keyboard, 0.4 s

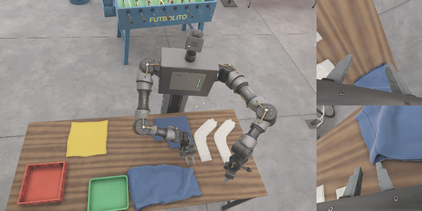R 335 1375 485, 36 73 -58, -92 38 -10, 30. L 519 1230 356, 3 99 -14, -50 -11 -86, 71. Base. Camera 2239, 6 82 57, 100 -8 0

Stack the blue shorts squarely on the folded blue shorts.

R> a2 r3 s5 i3 q1 j6 z3 L> a45 f26 s11 k2 e13 l3 x8
